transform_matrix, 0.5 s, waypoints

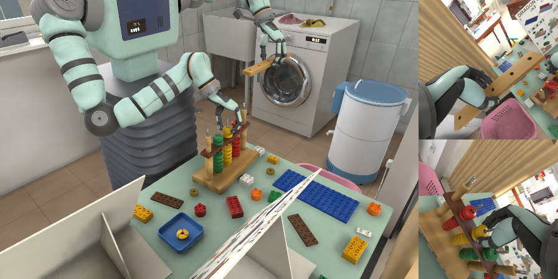R 408 12 883, 5 -9 -99, 93 35 2, 23, tips 13 20 105, 21 56 106, 6 55 105. L 417 202 1037, -1 -14 -99, -100 3 1, 24, tips 13 -21 104, 21 -57 105, 3 -57 105. Base. Camera 864 -548 1320, -58 60 -55, 74 68 -3
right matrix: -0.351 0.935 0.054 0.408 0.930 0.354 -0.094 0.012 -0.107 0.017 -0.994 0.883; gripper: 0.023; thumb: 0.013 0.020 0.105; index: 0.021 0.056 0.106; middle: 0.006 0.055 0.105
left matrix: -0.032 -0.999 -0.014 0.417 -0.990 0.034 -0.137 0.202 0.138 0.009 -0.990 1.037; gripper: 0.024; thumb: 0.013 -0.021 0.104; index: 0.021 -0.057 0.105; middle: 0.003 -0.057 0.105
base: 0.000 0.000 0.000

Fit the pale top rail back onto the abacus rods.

right matrix: -0.351 0.935 0.054 0.408 0.930 0.355 -0.092 0.013 -0.105 0.018 -0.994 0.880; gripper: 0.009; thumb: 0.013 0.029 0.103; index: 0.020 0.051 0.104; middle: 0.005 0.052 0.103
left matrix: -0.032 -0.999 -0.014 0.417 -0.990 0.034 -0.136 0.202 0.137 0.009 -0.991 1.037; gripper: 0.009; thumb: 0.016 -0.049 0.094; index: 0.019 -0.043 0.100; middle: 0.004 -0.045 0.100
